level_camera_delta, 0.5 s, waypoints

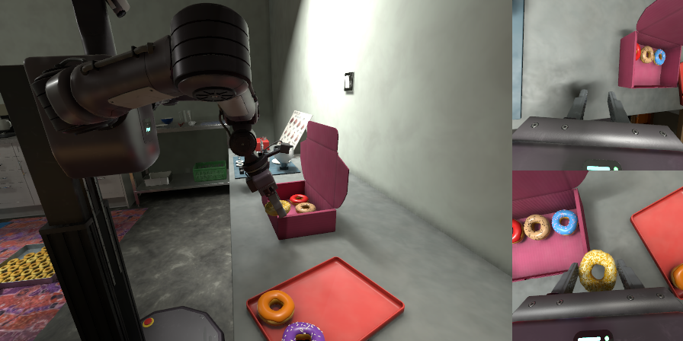R 45 309 609, 41 91 3, 8 -1 -100, 66. L -32 262 1054, 35 87 -34, 10 -39 -91, 35. Base. Camera 431, -2 31 95, 100 6 0

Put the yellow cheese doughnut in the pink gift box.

R494500634501461500499 L500500500 B500500500
